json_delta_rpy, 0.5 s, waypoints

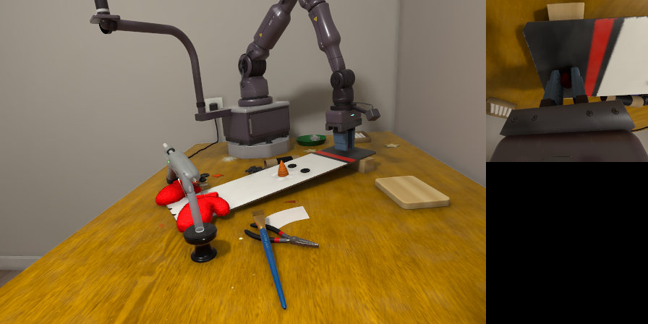R 364 26 812, 0 4 -100, 0 -100 -4, 17. Camera 856 -661 1023, -80 54 -28, 58 81 -10

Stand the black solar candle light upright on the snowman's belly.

{"arm": {"position": {"x": -0.1, "y": 0.0, "z": -3.8}, "grip": 0.45}}
